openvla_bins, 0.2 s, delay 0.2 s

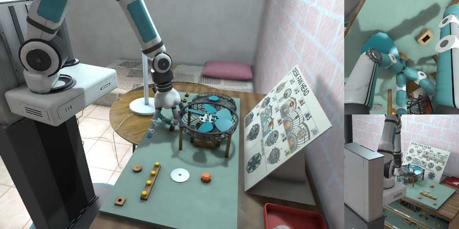R -1 36 938, 17 86 48, 89 8 -45, 6, tips 0 -10 132, 98 -32 141, 7 9 133, -7 9 132, -111 -36 130. Base. Camera 567, 0 -85 -52

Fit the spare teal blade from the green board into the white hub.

125 126 127 128 128 128 0 128 128 128 128 128 128 128 128 128 128 128 128 128 128 128 128 128 128
